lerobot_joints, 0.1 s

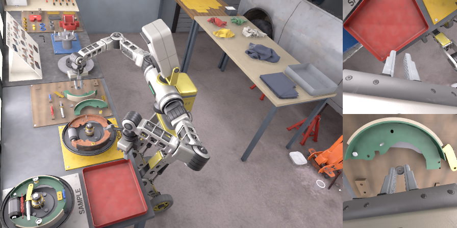R joints 95 68 -103 96 -89 82 -73, 441 -374 47, 0 0 -100, 98 20 0, 19. L joints 147 76 -121 117 -68 106 -9, 329 342 234, 0 0 -100, -76 -65 0, 19. Torso joints 364. Base. Camera 572 998 1165, -38 -62 -68, -91 36 18
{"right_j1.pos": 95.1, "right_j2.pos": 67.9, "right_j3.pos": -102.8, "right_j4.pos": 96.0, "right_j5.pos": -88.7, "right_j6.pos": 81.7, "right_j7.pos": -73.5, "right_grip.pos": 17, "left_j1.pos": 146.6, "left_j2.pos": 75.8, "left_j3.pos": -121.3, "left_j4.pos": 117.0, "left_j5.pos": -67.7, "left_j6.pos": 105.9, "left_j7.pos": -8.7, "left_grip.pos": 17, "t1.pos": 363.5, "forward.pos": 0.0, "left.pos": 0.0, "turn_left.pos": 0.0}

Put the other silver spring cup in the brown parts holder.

{"right_j1.pos": 92.2, "right_j2.pos": 67.6, "right_j3.pos": -103.6, "right_j4.pos": 95.3, "right_j5.pos": -90.1, "right_j6.pos": 78.3, "right_j7.pos": -73.7, "right_grip.pos": 0, "left_j1.pos": 146.6, "left_j2.pos": 75.8, "left_j3.pos": -121.3, "left_j4.pos": 117.0, "left_j5.pos": -67.7, "left_j6.pos": 105.9, "left_j7.pos": -8.7, "left_grip.pos": 17, "t1.pos": 363.6, "forward.pos": -0.1, "left.pos": 0.0, "turn_left.pos": 0.0}
